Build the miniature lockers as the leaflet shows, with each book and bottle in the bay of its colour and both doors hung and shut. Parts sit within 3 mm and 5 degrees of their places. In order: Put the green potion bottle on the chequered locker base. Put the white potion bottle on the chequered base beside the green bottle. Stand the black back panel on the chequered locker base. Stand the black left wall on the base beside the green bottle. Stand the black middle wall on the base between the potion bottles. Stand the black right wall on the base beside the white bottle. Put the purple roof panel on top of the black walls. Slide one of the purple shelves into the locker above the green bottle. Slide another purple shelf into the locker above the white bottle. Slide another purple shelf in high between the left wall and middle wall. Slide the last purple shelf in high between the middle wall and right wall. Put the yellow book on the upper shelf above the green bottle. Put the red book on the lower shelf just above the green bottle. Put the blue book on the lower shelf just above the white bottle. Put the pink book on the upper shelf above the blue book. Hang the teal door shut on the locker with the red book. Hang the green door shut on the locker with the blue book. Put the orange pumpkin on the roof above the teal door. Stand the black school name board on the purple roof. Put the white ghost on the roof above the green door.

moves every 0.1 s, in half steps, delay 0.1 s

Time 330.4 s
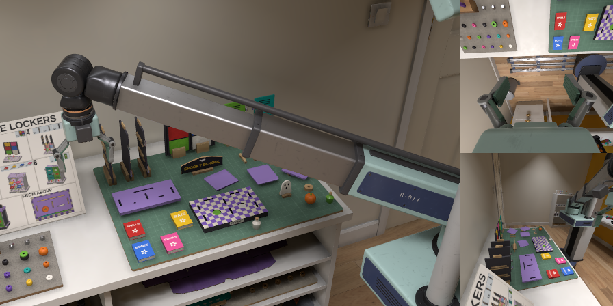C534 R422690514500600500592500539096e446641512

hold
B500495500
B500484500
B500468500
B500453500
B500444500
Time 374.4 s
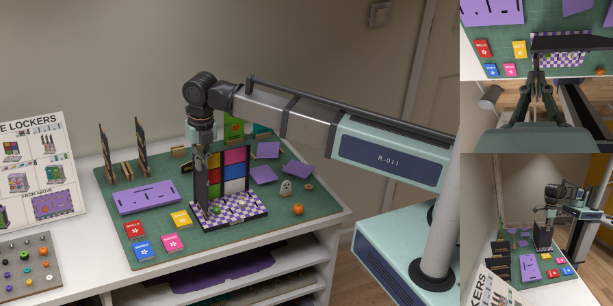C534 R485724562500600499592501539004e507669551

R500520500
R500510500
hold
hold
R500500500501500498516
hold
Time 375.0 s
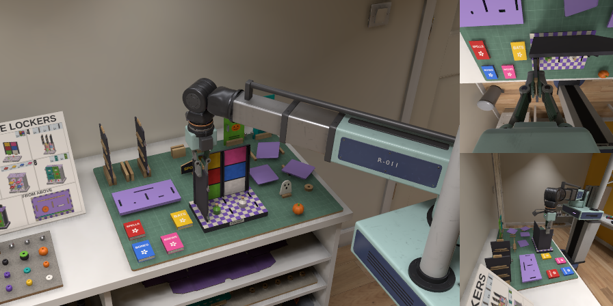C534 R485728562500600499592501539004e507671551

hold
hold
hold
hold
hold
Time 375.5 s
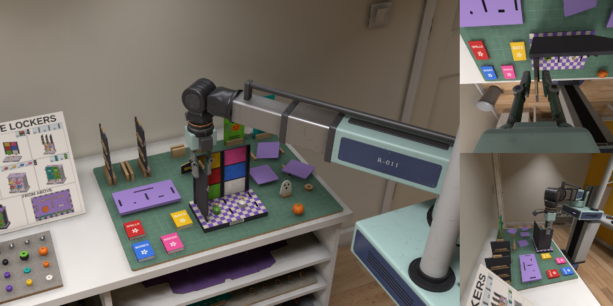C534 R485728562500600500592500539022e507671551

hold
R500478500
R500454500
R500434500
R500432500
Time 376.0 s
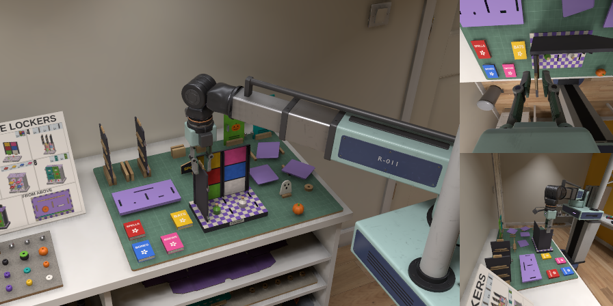C534 R485723562500600500592500539022e507669551

R497448501
R497466501
R496480502
R491480506
R474470516
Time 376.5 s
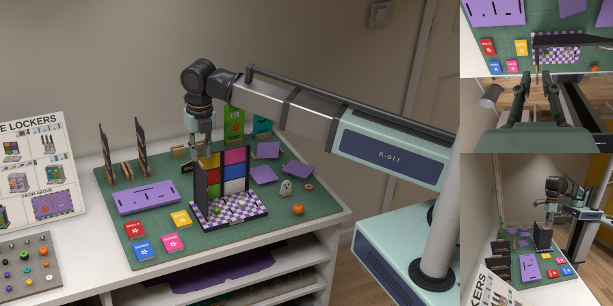C534 R484714562500600500592500539022e506660551

R452458527500500500503
R423452544500500500503
R401454558500500500503
R387462568
R382472572
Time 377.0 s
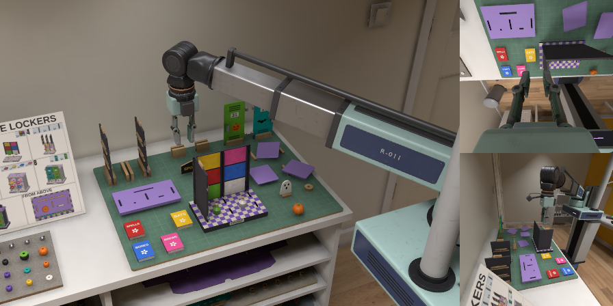C534 R471705570500600500592500539025e495653557

R381482571501500498500
R378492571
R378500571
R378506571
R379514572
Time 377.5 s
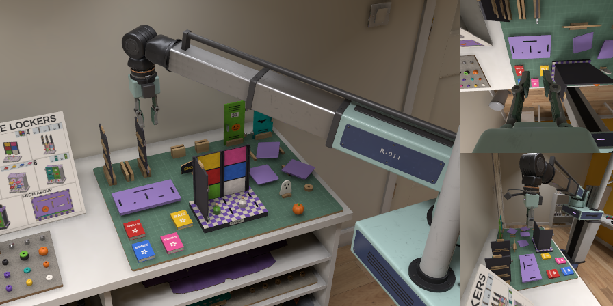C534 R445702586502600500592499539025e468649573

R381520571
R381530571
R386538567503500499500
R401542558
R423542544
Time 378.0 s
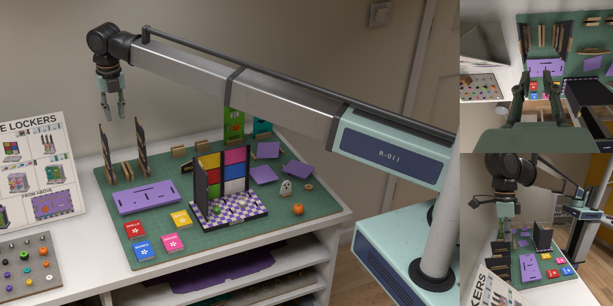C534 R419708601502600500592498539025e443652588

R452534527
R474524516
R487516508
R495514504
hold
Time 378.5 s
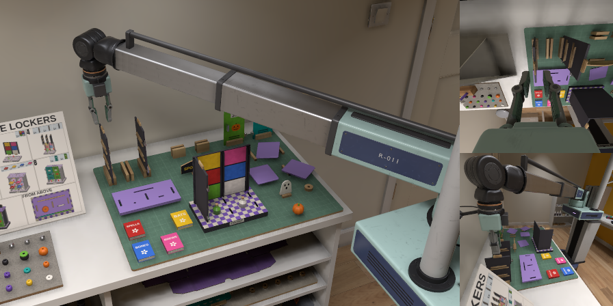C534 R411714606502600501592498539025e431659594

hold
hold
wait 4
R498522499
R497544501
R497562501498500499500
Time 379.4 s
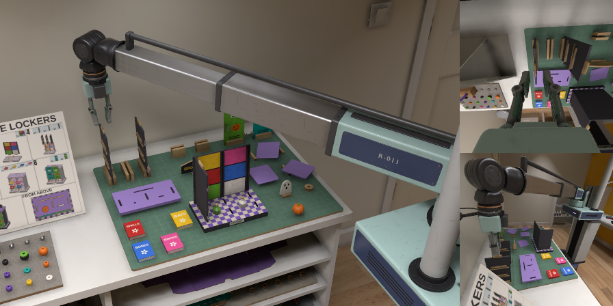C534 R410716606502600501592498539025e431662594

R499564502
R500552500
R501540498
R500524500
hold
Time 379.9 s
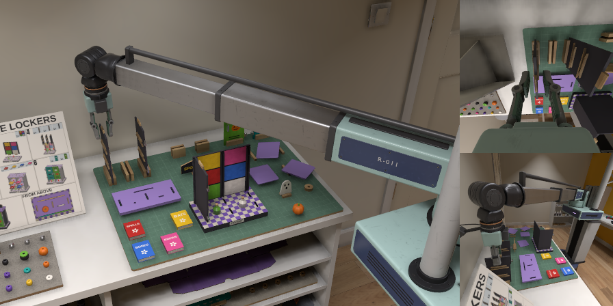C534 R410727606502600500592498539025e431671594

R500502500
R500500500500500500475
hold
hold
hold
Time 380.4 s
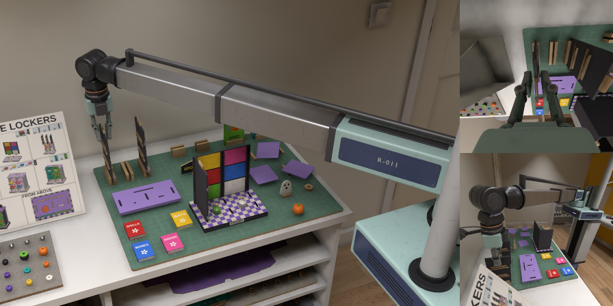C534 R410729606502600500592498539007e431672594

hold
hold
R500476500
R500454500
R500440500
R500444500
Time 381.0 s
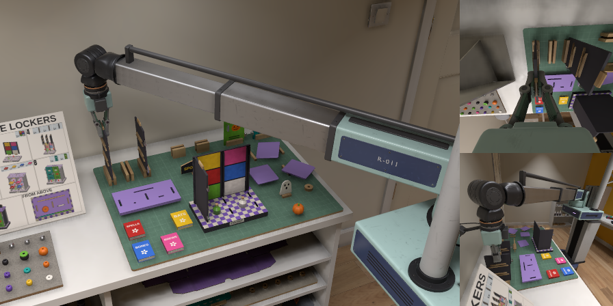C534 R410724606502600500592498539004e431669594

R501460498
R503472499
R504480498
R507482497
R512478496
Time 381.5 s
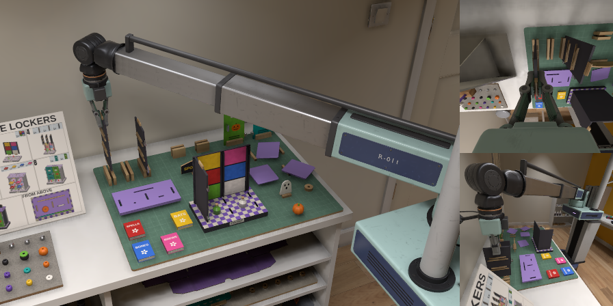C534 R411717606502600500592498539004e431662594

R523470492
R543452484
R567434473
R589422467499500502500
R604420462
